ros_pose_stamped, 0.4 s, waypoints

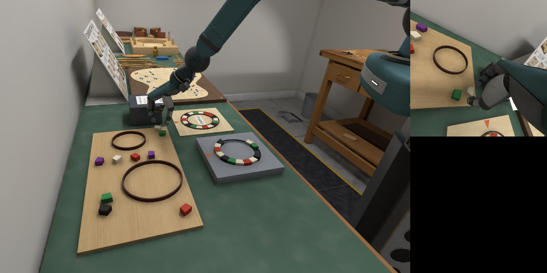R 722 109 50, -1 6 -100, 100 6 -1, 18, tips 15 24 124, 15 70 126, 7 43 74. Base. Camera 376 767 429, 23 -83 -51, -95 -31 6
pose: {position: {x: 0.7219, y: 0.1087, z: 0.0499}, orientation: {x: -0.686, y: -0.727, z: -0.018, w: 0.023}}
gripper: {position: 0.0176}
thumb: {thumb_x: 0.0153, thumb_y: 0.0238, thumb_z: 0.1243}
index: {index_x: 0.0152, index_y: 0.0698, index_z: 0.1257}
middle: {middle_x: 0.0066, middle_y: 0.0431, middle_z: 0.0741}
base: {forward: 0.0000, left: 0.0000, turn_left: 0.000}

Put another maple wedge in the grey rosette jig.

pose: {position: {x: 0.7291, y: 0.1108, z: 0.0355}, orientation: {x: -0.625, y: -0.780, z: 0.017, w: -0.023}}
gripper: {position: 0.0174}
thumb: {thumb_x: 0.0154, thumb_y: 0.0237, thumb_z: 0.1243}
index: {index_x: 0.0151, index_y: 0.0693, index_z: 0.1256}
middle: {middle_x: 0.0066, middle_y: 0.0431, middle_z: 0.0737}
base: {forward: 0.0001, left: 0.0000, turn_left: 0.000}
